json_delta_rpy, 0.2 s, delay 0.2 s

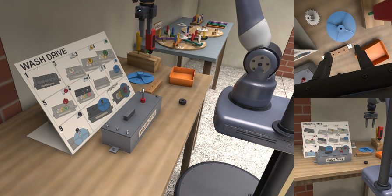R 565 -80 239, 0 -1 -100, -14 -99 1, 51. Base. Camera 154 855 493, 33 -79 -51, -91 -41 4

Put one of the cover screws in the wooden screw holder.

{"arm": {"position": {"x": -11.5, "y": 53.1, "z": -12.3}, "rotation": {"roll": -0.4, "pitch": 0.1, "yaw": 0.8}}}
